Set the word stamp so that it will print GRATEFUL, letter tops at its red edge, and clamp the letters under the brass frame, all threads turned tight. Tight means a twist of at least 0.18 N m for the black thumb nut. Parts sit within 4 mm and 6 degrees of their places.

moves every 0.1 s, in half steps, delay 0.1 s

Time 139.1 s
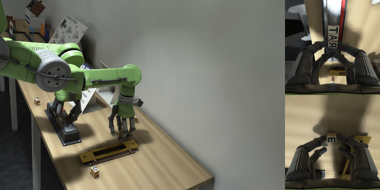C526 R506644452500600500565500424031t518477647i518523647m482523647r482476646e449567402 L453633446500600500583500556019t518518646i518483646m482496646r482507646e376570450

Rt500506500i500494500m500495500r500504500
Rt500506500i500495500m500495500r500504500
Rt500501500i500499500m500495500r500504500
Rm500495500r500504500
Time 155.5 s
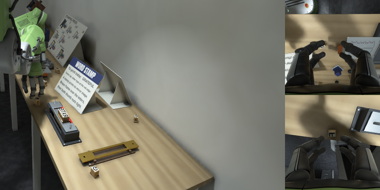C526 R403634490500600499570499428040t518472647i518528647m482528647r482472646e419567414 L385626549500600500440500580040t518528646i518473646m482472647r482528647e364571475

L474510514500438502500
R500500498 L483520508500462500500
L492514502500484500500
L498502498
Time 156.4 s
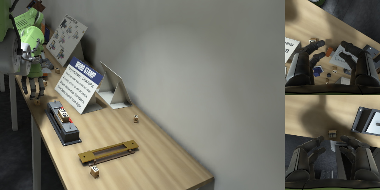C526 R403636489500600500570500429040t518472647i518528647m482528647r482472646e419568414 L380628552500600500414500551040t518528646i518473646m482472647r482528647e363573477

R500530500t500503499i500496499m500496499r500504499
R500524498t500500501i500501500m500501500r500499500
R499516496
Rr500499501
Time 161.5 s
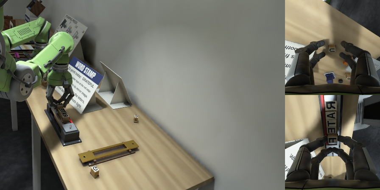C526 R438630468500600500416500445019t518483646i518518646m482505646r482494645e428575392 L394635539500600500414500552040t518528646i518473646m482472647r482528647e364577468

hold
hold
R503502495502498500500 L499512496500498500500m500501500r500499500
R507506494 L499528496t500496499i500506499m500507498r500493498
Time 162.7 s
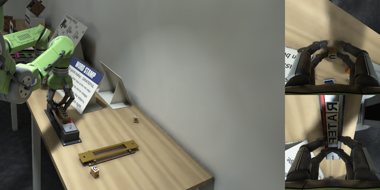C526 R439633468500600500417500444019t518483646i518518646m482505646r482494645e428576391 L394643538500600500414500551030t518524646i518478646m482479646r482522646e364580467

Lt500496500i500504500m500504500r500496500
Lm500505500
Lt500496500i500505500m500505500r500495500
Lt500496500i500504500m500505500r500495500
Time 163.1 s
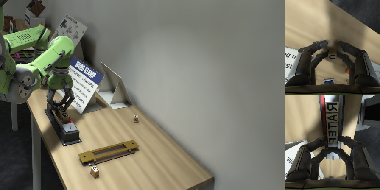C526 R439633468500600500417500444019t518483646i518518646m482505646r482494645e428576391 L394643538500600500414500551024t518520646i518480646m482481647r482520646e364580467

Lt500496500i500504500m500501500r500501500
Lt500496500i500504500m500500499
Lt500496500i500504500m500500499r500501499
Lt500496501i500504501
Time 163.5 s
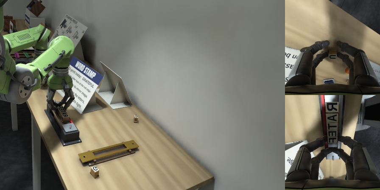C526 R439633468500600500417500444019t518483646i518518646m482505646r482494645e428576391 L394643538500600500414500551015t518515646i518485646m482481647r482520647e364580467

Lt500496500i500504500
Lt500495500i500505500
Lt500495500i500506500r500501500
Lt500495500i500505500
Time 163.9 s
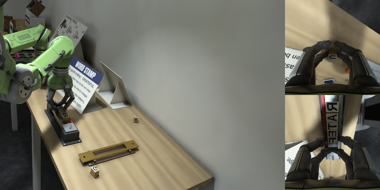C526 R439633468500600500417500444019t518483646i518518646m482505646r482494645e428576391 L394643538500600500414500551005t518510646i518490647m482481646r482520646e364580467

Lt500495500i500505500
Lt500498499i500504498m500504499r500495499
Lt500494497i500510495m500510497r500489497
Lt500498499i500503499m500504500r500496500
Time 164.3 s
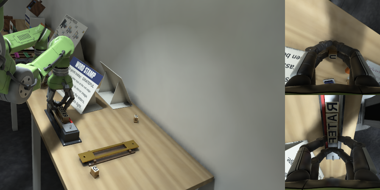C526 R439633468500600500417500444019t518483646i518518646m482505646r482494645e428576391 L394643538500600500414500551000t518507647i518493647m482482646r482520646e364580467

Lt500496499i500505498m500503499r500498499
Lm500504499r500497499
Li500506498
hold
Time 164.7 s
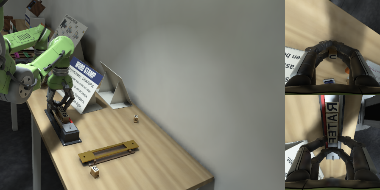C526 R439633468500600500417500444019t518483646i518518646m482505646r482494645e428576391 L394643538500600500414500551000t518506647i518493647m482483646r482520646e364580467

hold
Lt500497498
hold
Li500505498
hold
hold
hold
hold
Lt500497499
hold
Li500504498
hold
Lt500497498
Li500504498
hold
Lt500498499
hold
hold
hold
hold
hold
hold
hold
Li500503498
hold
hold
hold
hold
hold
hold
hold
hold
hold
hold
hold
hold
hold
hold
hold
hold
hold
hold
hold
hold
hold
Li500504499
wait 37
Rt500505499i500492497m500493497r500507497
Rt500499500i500499500m500499500r500501500
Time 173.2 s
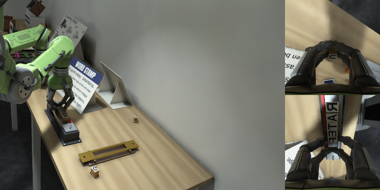C526 R439633468500600500417500444019t518483646i518518646m482505646r482494645e428576391 L394643538500600500414500551000t518507646i518494646m482483646r482520646e364580467

Ri500501500m500501500r500499500
Rt500499500i500502500m500502500r500498500
Rt500499500i500502500r500498500
Rt500497500i500503500m500503500r500497500
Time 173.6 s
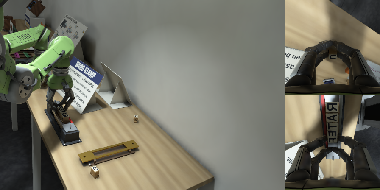C526 R439633468500600500417500444023t518481647i518520647m482507646r482491646e428576391 L394643538500600500414500551000t518507646i518494646m482483646r482520646e364580467

Rt500493500i500507500m500512500r500488500
Rt500494500i500505500m500516500r500487500
Rt500498500i500502500 Li500503498
Rt500501500i500499500r500494501
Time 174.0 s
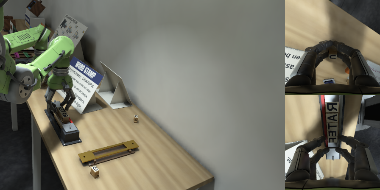C526 R439633468500600500417500444035t518475647i518526647m482518646r482481646e428576391 L394643538500600500414500551000t518507646i518494646m482483646r482520646e364580467

Ri500498500
hold
Rr500499500 L508494488500508500500
L520486469500526500500
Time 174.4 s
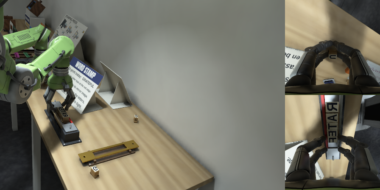C526 R439633468500600500417500444031t518476647i518524647m482523646r482477647e428576391 L394643538500600500415500552000t518507646i518494646m482483646r482520646e364580467

L533478444500546500500
L545470425500564500500
L553466413500572500500
L556464410500576500500
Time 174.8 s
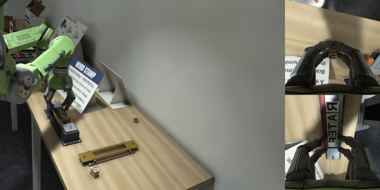C526 R439633468500600500417500444031t518476647i518524647m482523646r482477647e428576391 L401639527500600500437499578000t518507646i518494646m482483646r482520646e363579461

L556464410500578498500i500504499
L554464411498578498500
R502486500t500496500i500504500m500505500r500495500 L554464411498578498500
R502460498 L556464410498578500500
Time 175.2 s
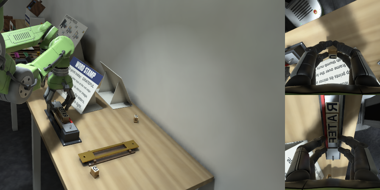C526 R439633467500600500417500444031t518476647i518524647m482523646r482477647e428576391 L413632509500600501486499599000t518507646i518494646m482483646r482520646e360577454

R518442490500504500500r500496500 L556466410498576500500
R544436476500512500500 L556464410498576500500
R572450464500520500500 L554464411498576498500
R591468456500526500500 L554464409498578498500
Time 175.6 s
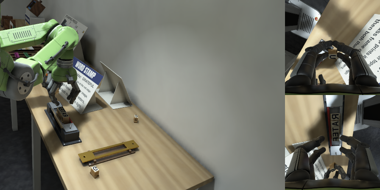C526 R445622465500600501414500448039t518473647i518528647m482528646r482472647e428573391 L424624491499600501539499592000t518507646i518494646m482483646r482520646e359573452

R598486452498528500500 L553478413498574498500
R600492452498528498500 L549498422498568500500
R602494452498528498500 L536524441498550500500
R602492452500528498500 L520542469498528498500e506508501
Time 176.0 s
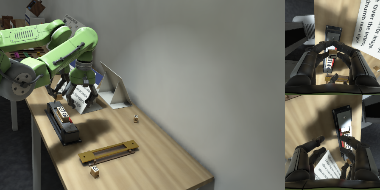C526 R465619455499600501406499466039t518472647i518528647m482528646r482472647e430571388 L435622474499600501579500562000t518507646i518494646m482483646r482520646e361571453

R602490452500530498500 L506546489
R600492452500530498500 L500530498
R600492452500528498500 L498514498
R600496452498528498500
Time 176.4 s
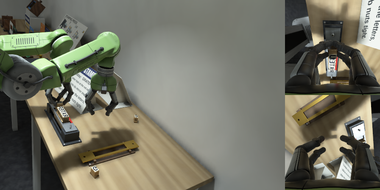C526 R486617446499600501401499486039t518472647i518528647m482528646r482472647e434570390 L436629472500600500583500556000t518507646i518494646m482483646r482520646e362573453

R587508459498524498500
R561530471500518498500
R531536483500510498500
R511520494
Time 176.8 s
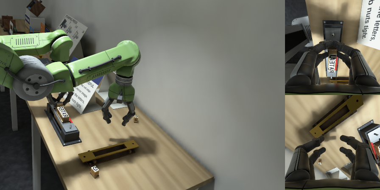C526 R502621438499600501400499501039t518472647i518528647m482528646r482472647e441570392 L436630472500600500583500556000t518507646i518494646m482483646r482520646e362573453

hold
hold
hold
hold
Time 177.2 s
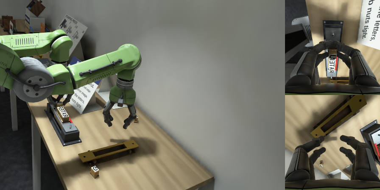C526 R502622438500600500400500501039t518472647i518528647m482528646r482472647e442571392 L436629472500600500583500556000t518507646i518494646m482483646r482520646e362573453

L500500500
R498500500 L498502502
hold
R498498500
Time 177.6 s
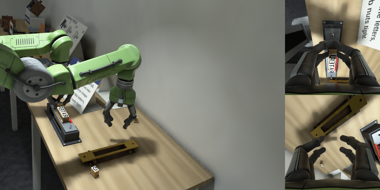C526 R502623438500600500400500501039t518472647i518528647m482528646r482472647e442571392 L436630472500600500583500556000t518507646i518494646m482483646r482520646e362573453

hold
R498498500
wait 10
L499500494
L500502492500502500500
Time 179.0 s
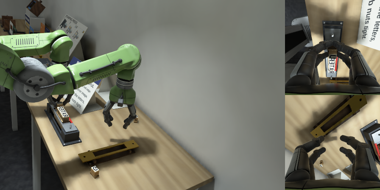C526 R502622438500600500400500501039t518472647i518528647m482528646r482472647e442571392 L436630472500600500583500556000t518507646i518494646m482483646r482520646e362573453

L500506492
L501506494
L499508496
L498508498
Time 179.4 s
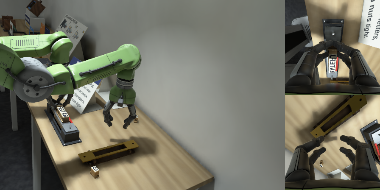C526 R502622438500600500400500501039t518472647i518528647m482528646r482472647e442571392 L437631471500600500583500555000t518507646i518494646m482483646r482520646e362573453

L498508498
L498506498
L498504498
hold
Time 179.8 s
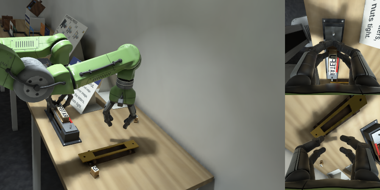C526 R502622438500600500400500501039t518472647i518528647m482528646r482472647e442571392 L436633471500600500583500555000t518507646i518494646m482483646r482520646e362574452

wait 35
Lt500500499i500502499m500503499r500497499
Lt500507500i500494500m500499500r500499500
Lt500515500i500484500m500495500r500502500
Lt500517501i500481501m500494501r500503501
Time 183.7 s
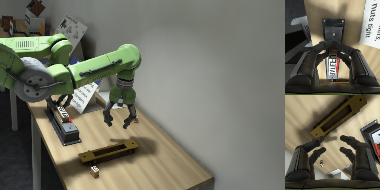C526 R502622438500600500400500501039t518472647i518528647m482528646r482472647e442571392 L436633471500600500583500555003t518510646i518492646m482482646r482520646e362574452

Lm500495500r500504500
Lt500505500i500493500r500502500
L500500500i500498500
hold
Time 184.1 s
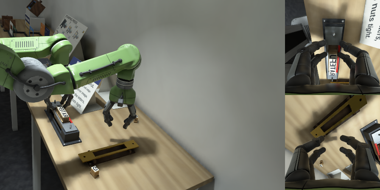C526 R502622438500600500400500501039t518472647i518528647m482528646r482472647e442571392 L436633471500600500583500555034t518525647i518476647m482477647r482523647e362574452

Lt500499500
Li500501500
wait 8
L498488498502494500500t500504500i500496500m500495500r500505500
L498468498502480500500
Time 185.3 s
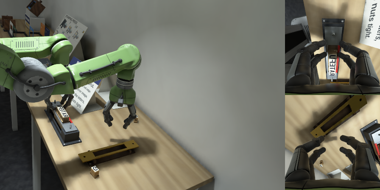C526 R502622438500600500400500501039t518472647i518528647m482528646r482472647e442571392 L437633471500600500583500555032t518524646i518476647m482477646r482523647e362574452

L498446498500464500500m500496500r500504500
L500430500500450500500
L500432500500448500500
L500454498500460500500
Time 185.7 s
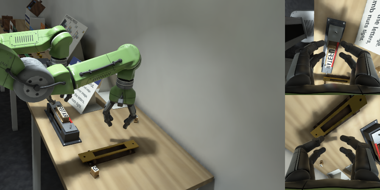C526 R502622438500600500400500501039t518472647i518528647m482528646r482472647e442571392 L436623471500600501569499573040t518528646i518472647m482472647r482528647e362572453

L498476498498474502500
hold
hold
hold
